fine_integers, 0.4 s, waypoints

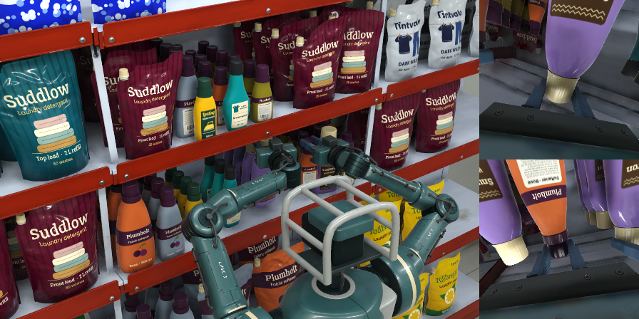R 495 -305 1252, 100 -2 -5, 2 100 0, 31. L 528 -163 1280, 95 -30 0, 30 95 -1, 46. Base. Camera -830 854 2121, 73 -50 -47, -56 -83 0
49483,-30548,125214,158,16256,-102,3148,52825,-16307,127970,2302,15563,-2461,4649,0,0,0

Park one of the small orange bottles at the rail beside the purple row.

41454,-33559,128747,1232,16186,-1132,6,53977,-17635,128162,2577,15446,-2729,3654,3,-3,0
